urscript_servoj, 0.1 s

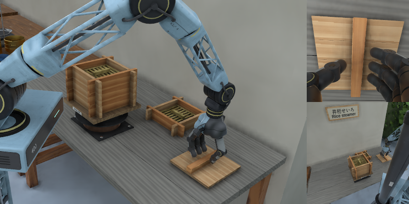R joints -5 51 22 97 -24 39 -97, 708 258 63, -3 2 -100, -72 70 4, 43, tips 0 -35 175, 30 32 178, 0 31 178, -30 32 178. Torso joints 473. Base. Camera 535 -851 847, -3 89 -46, 100 7 6
servoj([-0.0948, 0.8845, 0.3813, 1.6845, -0.4236, 0.6749, -1.6848])
rq_move(183)
set_thumb([0.000, -0.035, 0.175])
set_index([0.030, 0.032, 0.178])
set_middle([0.000, 0.031, 0.178])
set_ring([-0.030, 0.032, 0.178])
set_torso([0.473])
set_base([0.000, 0.000, 0.0000])

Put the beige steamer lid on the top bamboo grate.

servoj([-0.1070, 0.9127, 0.3710, 1.6695, -0.4343, 0.6547, -1.6761])
rq_move(184)
set_middle([0.000, 0.032, 0.178])
set_ring([-0.030, 0.032, 0.179])
set_base([0.000, 0.000, -0.0003])
